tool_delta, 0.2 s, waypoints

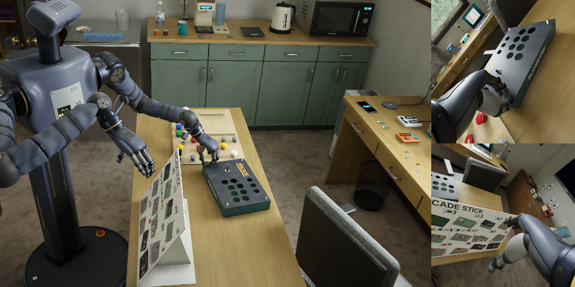R -200 778 1020, 0 100 0, 92 0 -39, 96, tips 15 -12 123, 21 106 124, 4 106 125, -13 107 122, -28 104 102. L 36 1060 1439, 0 100 0, -97 0 25, 19, tips 15 -27 125, 23 -62 126, 6 -60 126, -10 -40 66, -21 -39 60. Base. Camera 1130, 4 55 83, 100 -7 0

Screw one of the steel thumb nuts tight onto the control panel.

R500500500t500500500 L500500500500500514485t501497499i500503500m500504500r500500500l500500500 B500500500
